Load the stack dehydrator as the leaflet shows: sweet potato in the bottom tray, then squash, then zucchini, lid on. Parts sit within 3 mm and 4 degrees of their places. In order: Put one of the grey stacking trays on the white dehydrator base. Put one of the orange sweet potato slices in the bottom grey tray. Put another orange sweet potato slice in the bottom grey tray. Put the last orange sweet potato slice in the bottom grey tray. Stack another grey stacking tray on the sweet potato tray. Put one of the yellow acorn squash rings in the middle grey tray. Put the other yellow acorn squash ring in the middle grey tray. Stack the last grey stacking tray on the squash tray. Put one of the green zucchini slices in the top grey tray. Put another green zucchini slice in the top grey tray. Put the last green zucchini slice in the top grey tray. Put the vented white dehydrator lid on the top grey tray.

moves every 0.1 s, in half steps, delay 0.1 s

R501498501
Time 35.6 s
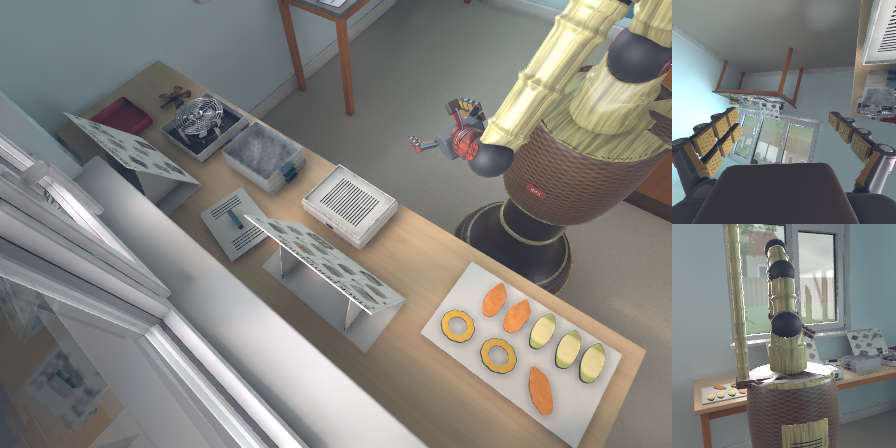C559 R547675421481550585410527465132e612558400

B501497500
B504490500
B509480500
B514469500
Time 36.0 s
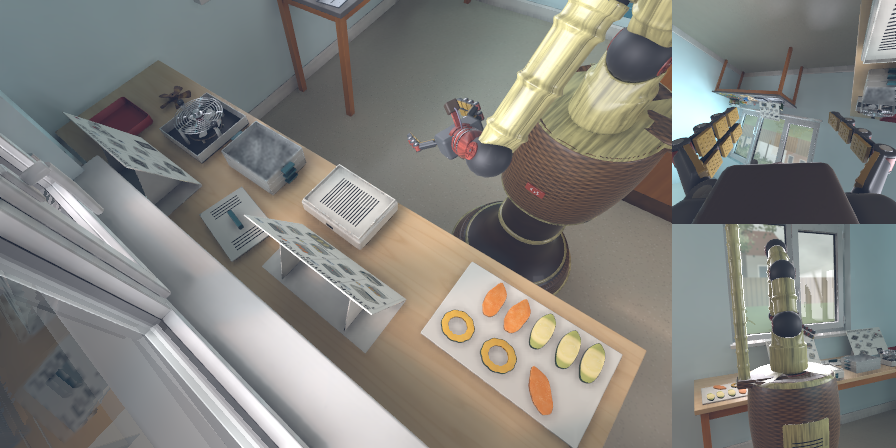C559 R545675422481549585410527465132e610558400

B518460500
B521451500
B524445500
B526439500
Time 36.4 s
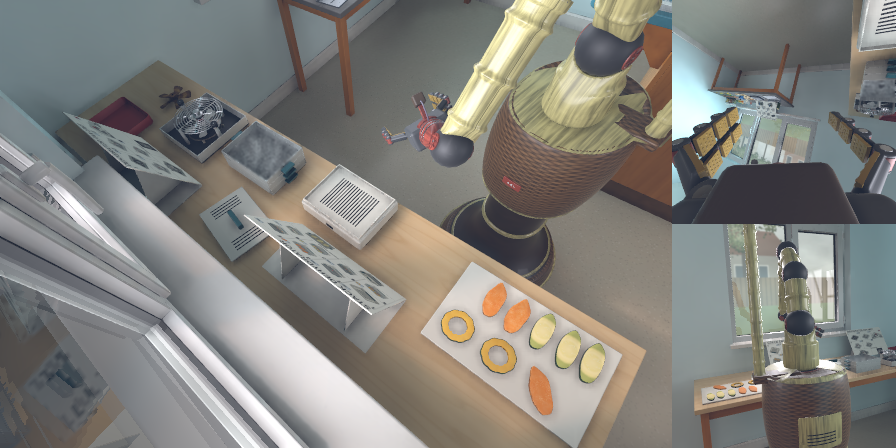C559 R527675431481549585410527465132e595559408

R503496503 B528436499
B529434499
B529435500
B527437500
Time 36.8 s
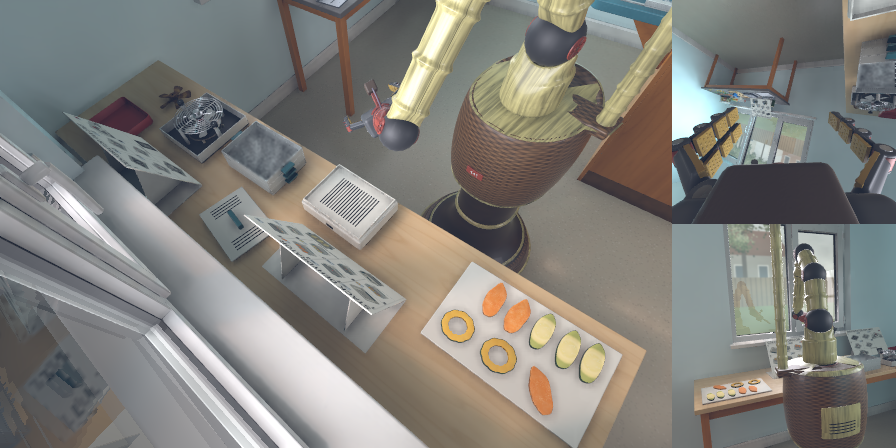C559 R502675444482550585410527465132e570558420

B525440500
B523446500
B521453500
B517462499
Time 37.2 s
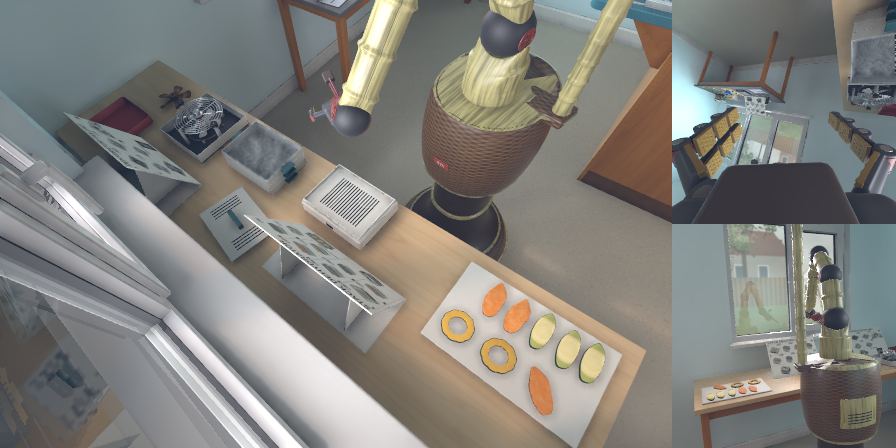C559 R479675456482550585410527465132e547558432

B512472499
B507483500
hold
hold
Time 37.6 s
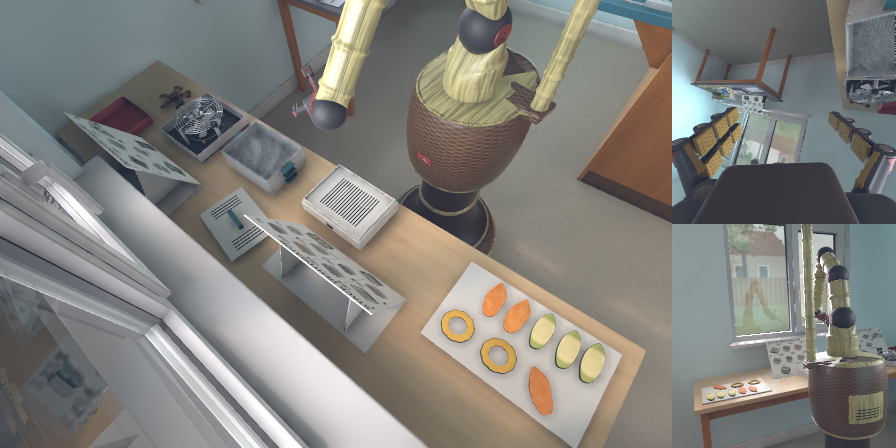C559 R469675461482550585410527465132e535558438

hold
hold
hold
hold
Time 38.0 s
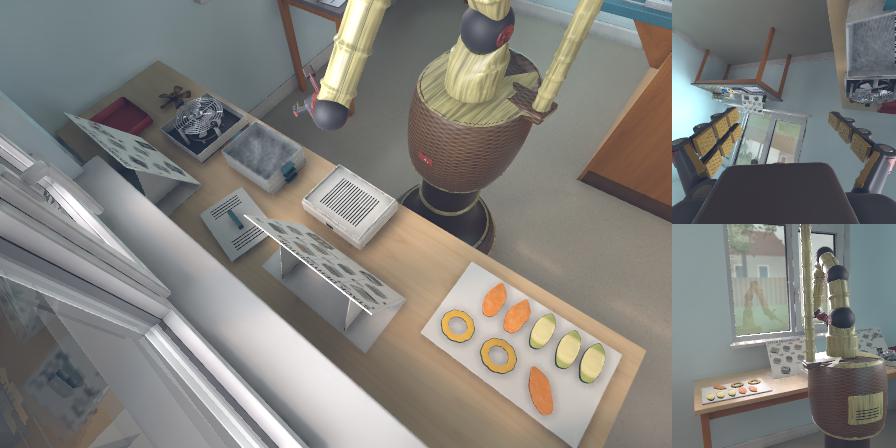C559 R470675460482549585410527465132e535558439

hold
hold
R496482504492508515460
R490468506484518530460
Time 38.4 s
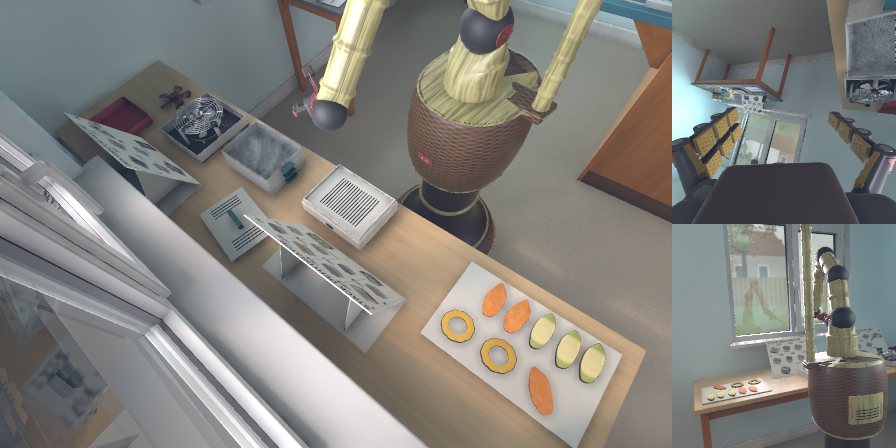C559 R469675461482550585410526465132e535558439

R482464510474528547460
R479472513468536558500
R474480513465542563460
R471482512463544564460
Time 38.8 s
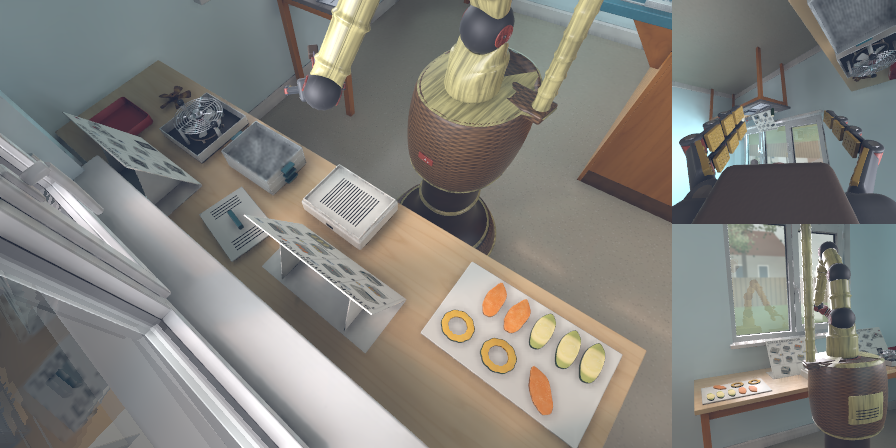C559 R466669462480559579402488485116e540554445

R467484513464546561460
R465484515461548558460
R465488518461550556460
R465488518461552556460
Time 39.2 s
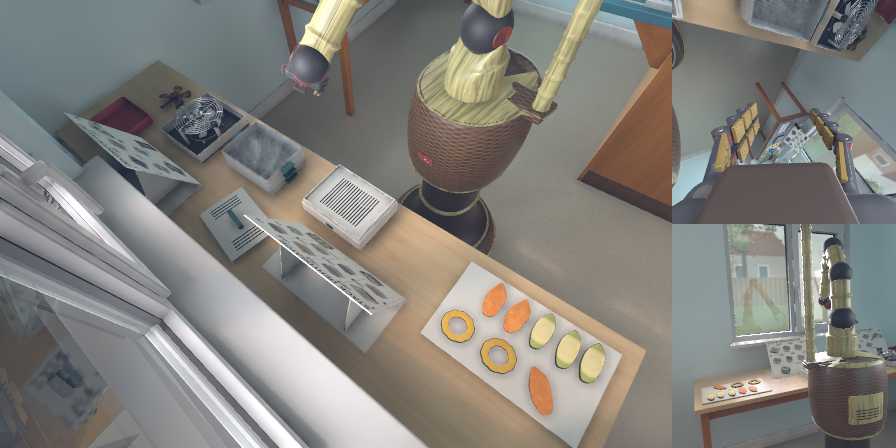C559 R458667465477569568418449525080e544550452

R462490517461554553460
R459490517460554551460
R459492517459556547500
R461492519457558546500
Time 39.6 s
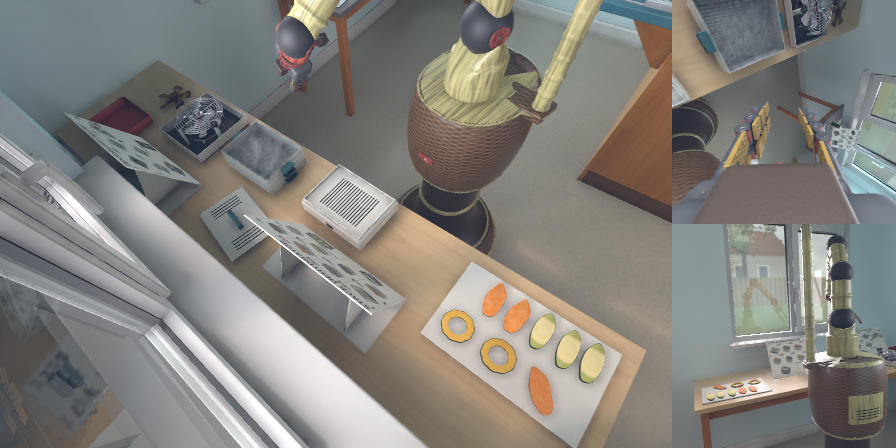C559 R450665468474578557458438566043e546549458

R462494517458560543500
R464494516459562541500
R465496515459564539500
R466496516457564536500
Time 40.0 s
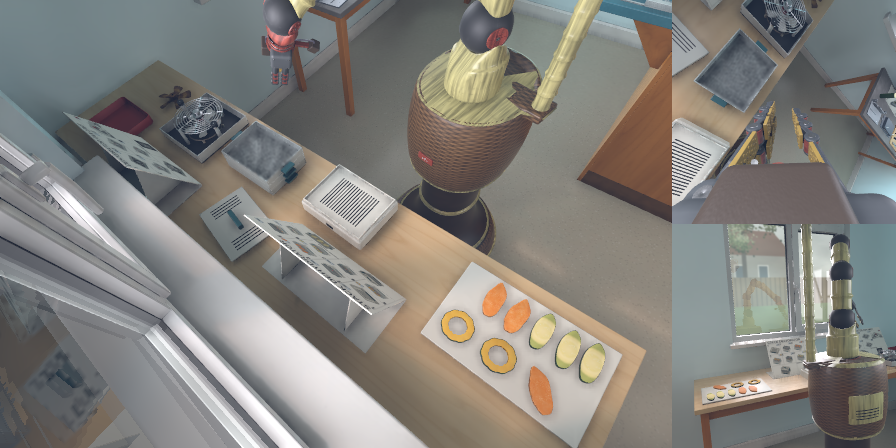C559 R442665472472585544509457590026e546549463

R468498515457564533500
R468498515459562529500
R469502514466550522500
R472502514476534516500
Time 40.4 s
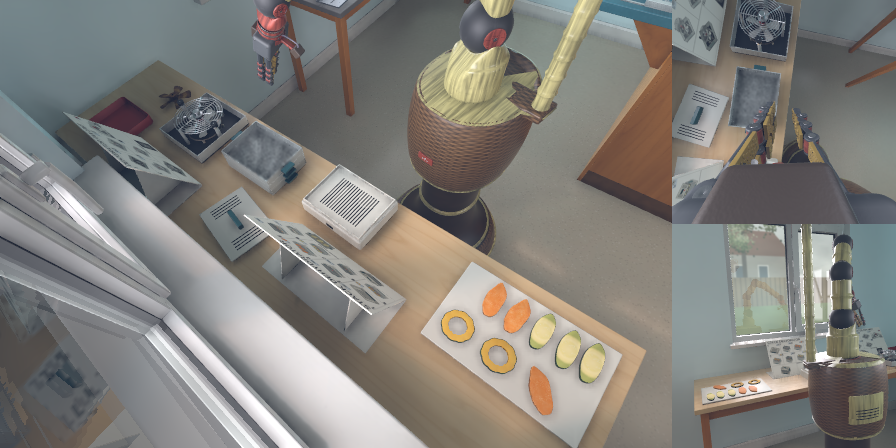C559 R434665475470590530555490583026e545550466

R484502509488518508500
R496496501496506504500
hold
hold
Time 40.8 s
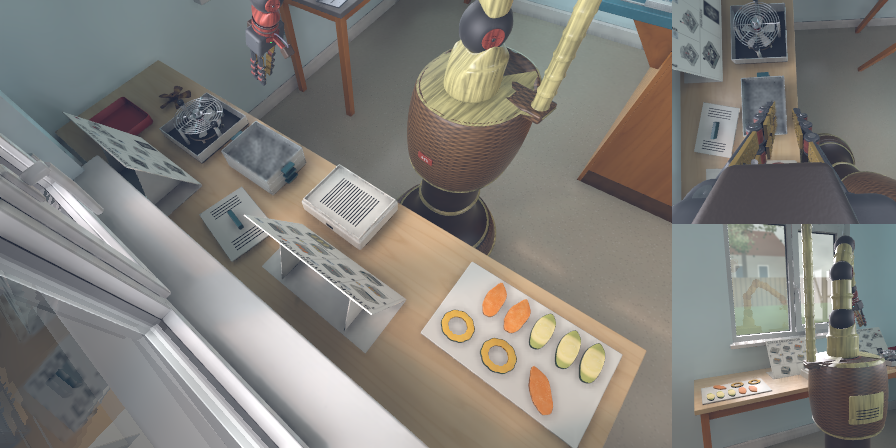C559 R431666476469591527565500576026e542551468

hold
hold
R504496502
hold
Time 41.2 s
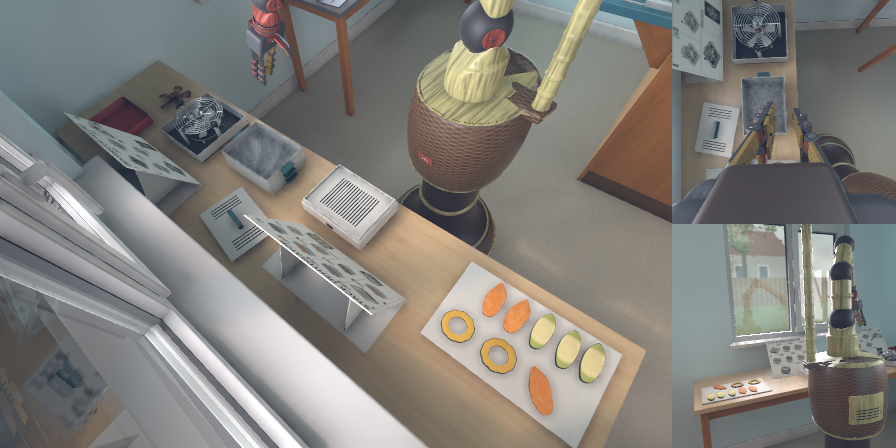C559 R431666476468591527564500576026e543550468

R506494500
hold
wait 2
R503498500
R503506500e493510498
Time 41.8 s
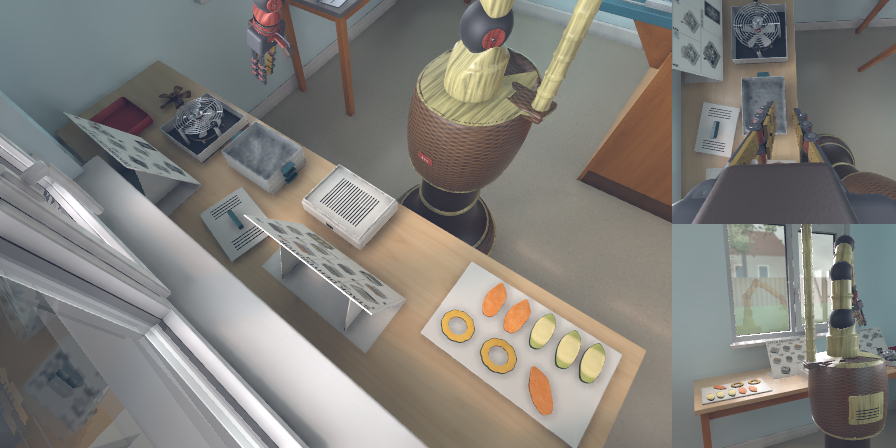C559 R431665476468591527564500577026e543550468

R503518500e493522498
R503530500e493536498
R503538500e493542498
R503546500e490544498
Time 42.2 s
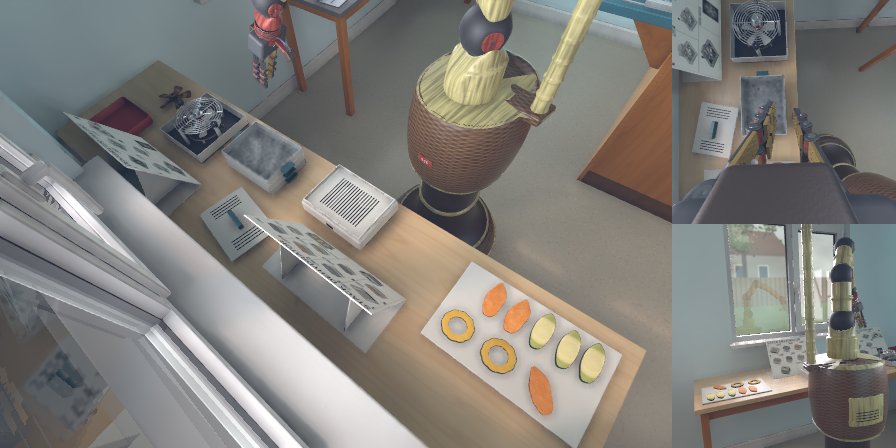C559 R431669476468591527564500577026e543554468

R504544499e492542497
R504536499e495540497
R503530500e496540498
R503532500e496540498
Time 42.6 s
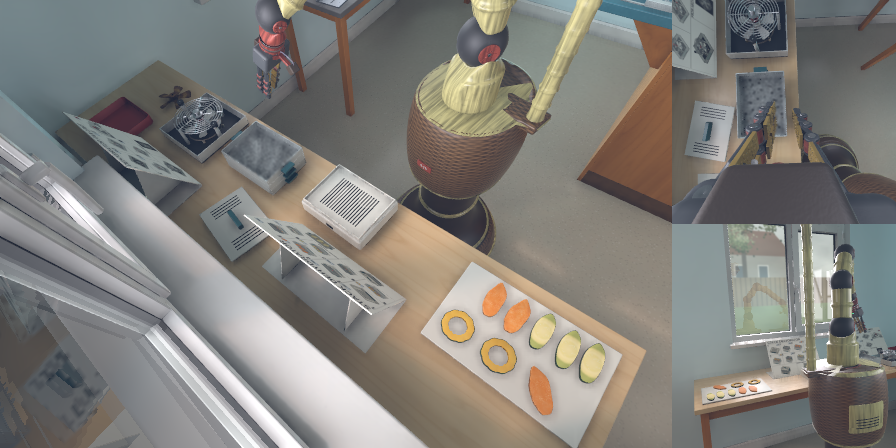C559 R431679476468591527564500576026e542562468

R503536500e493542498
R503536500e495542497
R503536500e496542498
R504534499e496542498
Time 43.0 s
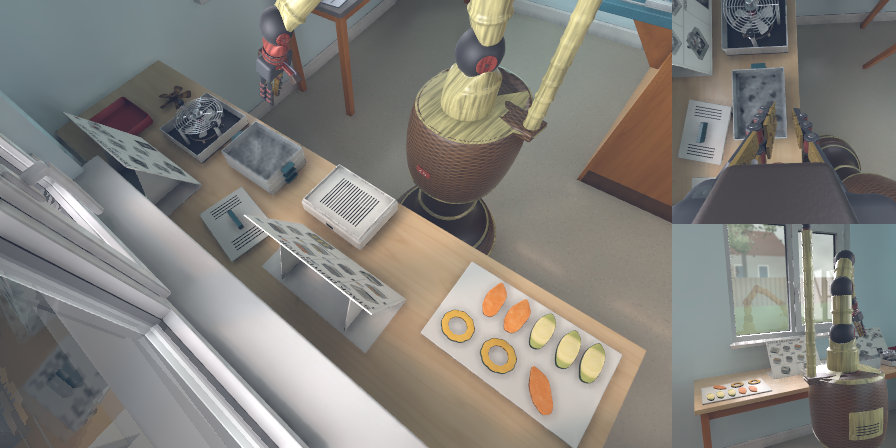C559 R431687476468591527564500577026e542570468

R504534499e496540498
R503534500e493540498
R503532500e494538500
R503532500e496538498
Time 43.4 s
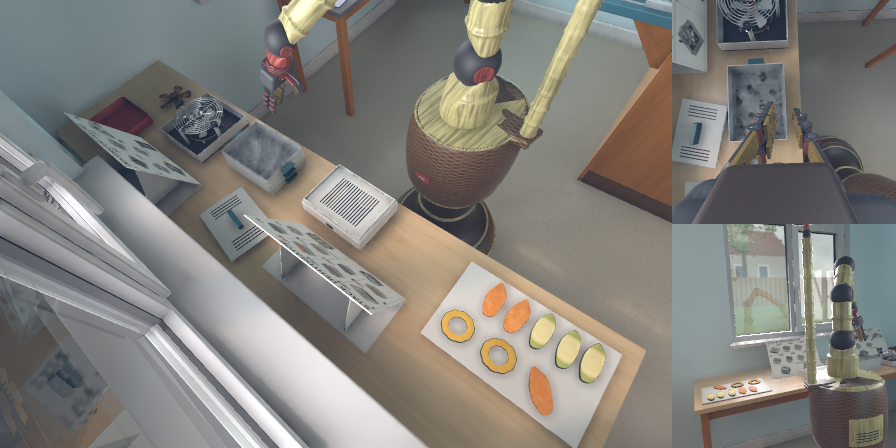C559 R431694476468591527564500577026e542578468

R503532500e496538498
R503534500e493540498
R503532500e496538498
R503532500e496538498
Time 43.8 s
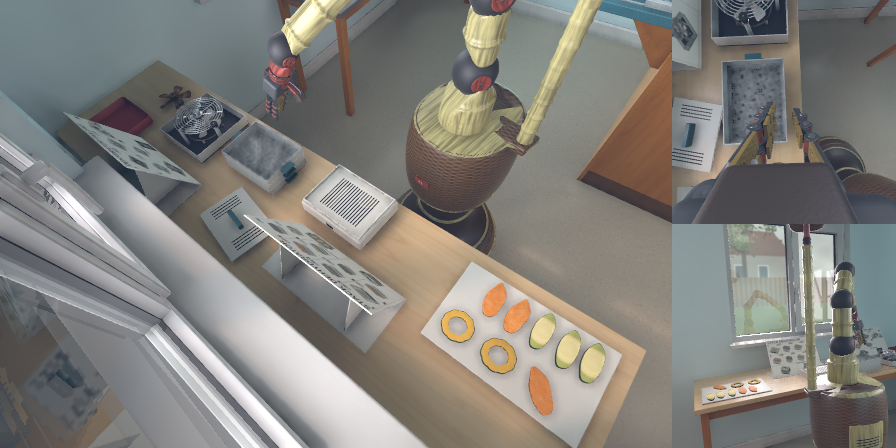C559 R431702476468591527564500577026e542585468

R503532500e496538498
R503532500e496538498
R503534500e496538498
R504532499e496538498
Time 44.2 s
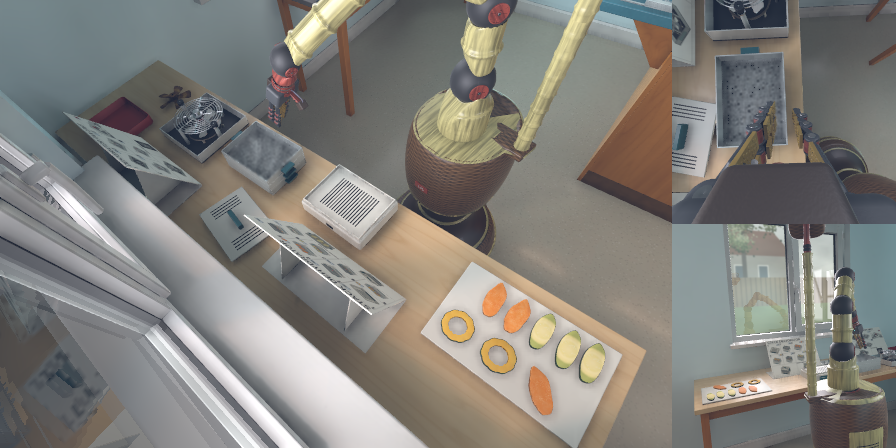C559 R431709477468591527564500577026e542593468

R504532499e496538498
R503528500e496536498
R503522500e499534499
R503510500e500526500
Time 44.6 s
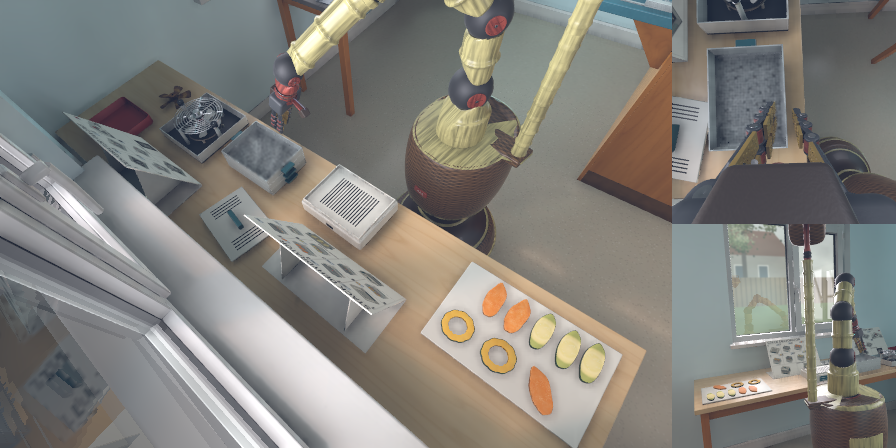C559 R431716476468591527564500577026e542600468

hold
hold
hold
hold
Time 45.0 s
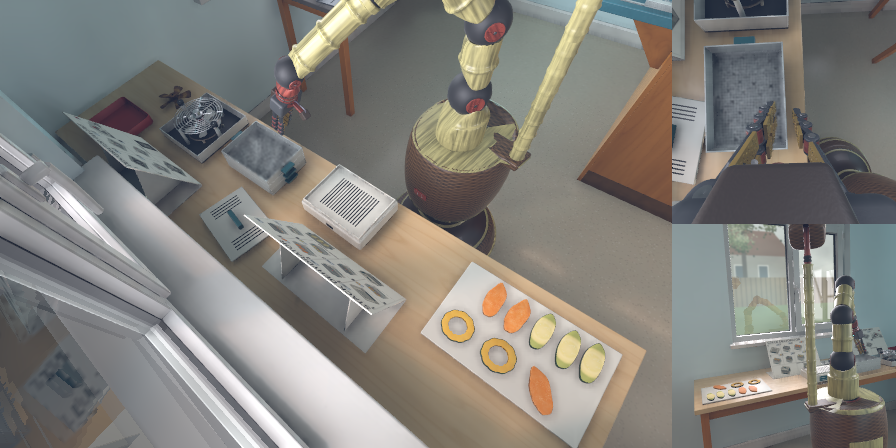C559 R431718477468591527564500577026e543603468

hold
R494512508
R486528518
R482546522
